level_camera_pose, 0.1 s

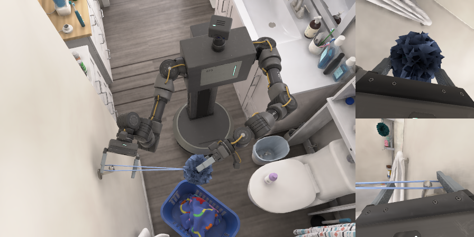R -268 1065 221, -15 11 -98, -92 -39 9, 110. L 43 1083 243, -83 11 -54, 6 -95 -29, 95. Camera 2559, -3 92 38, 100 4 0
R433766305485511402408461509110 L511771311417511446506405471095

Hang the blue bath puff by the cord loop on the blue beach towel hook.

R432768304486510402406468510110 L510771311417511446507405471056
